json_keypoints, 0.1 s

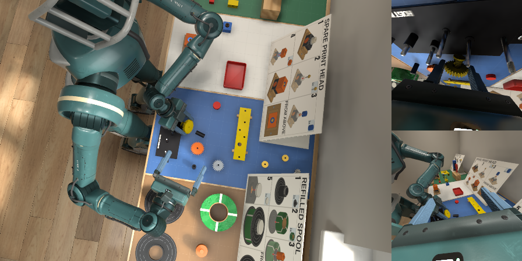R 335 -305 265, 29 95 -14, 95 -27 17, 110. L 304 -137 31, 55 -17 -82, 29 96 0, 54. Base. Camera 382 -445 1368, -3 22 -98, 99 16 1
{"right": {"points": [299.5, -419.1, 281.8, 272.9, -288.1, 254.3, 396.2, -322.9, 276.2]}, "left": {"points": [238.5, -116.8, 129.4, 315.2, -101.7, 31.1, 293.5, -172.6, 31.2]}, "base": [0.0, 0.0, 0.000]}

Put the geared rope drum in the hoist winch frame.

{"left": {"points": [238.5, -116.8, 134.9, 314.2, -105.1, 36.7, 294.6, -169.1, 36.8]}, "base": [-0.1, -0.2, 0.000]}
